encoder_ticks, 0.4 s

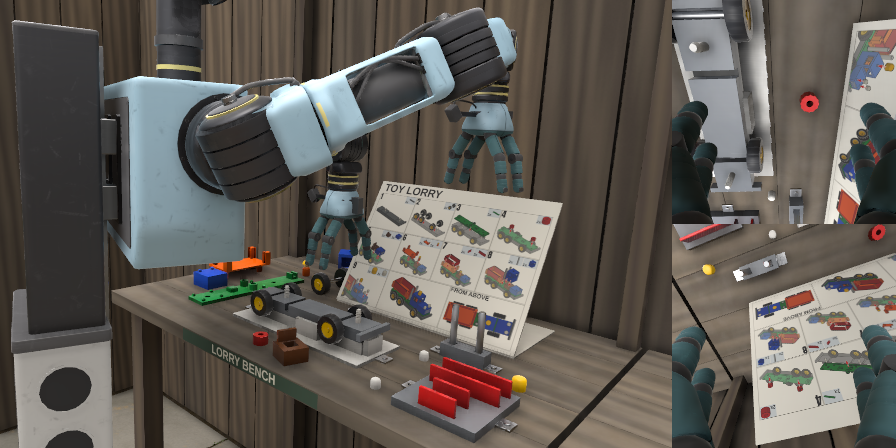R joints 117 14 -105 58 -64 97 132, 564 -97 305, 0 0 -100, 0 100 0, 112, tips 19 -66 131, 19 66 131, -19 66 131, -19 -66 131. L joints 78 41 -78 118 -97 98 93, 400 108 134, 0 1 -100, 96 28 0, 112, tips 19 64 131, 19 -64 131, -19 -64 132, -19 64 132. Torso joints 653. Base. Camera -135 -798 389, 49 85 -18, 87 -49 4
3380,2211,855,2711,1321,3155,3553,112,19,-66,131,19,66,131,-19,66,131,-19,-66,131,2934,2513,1159,3396,946,3162,3101,112,19,64,131,19,-64,131,-19,-64,132,-19,64,132,653,0,0,2048

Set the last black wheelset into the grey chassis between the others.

3367,2195,851,2674,1318,3158,3532,112,19,-66,131,19,66,131,-19,66,131,-19,-66,131,2933,2504,1156,3372,944,3160,3088,112,19,64,131,19,-64,131,-19,-64,132,-19,64,131,653,-51,19,2046
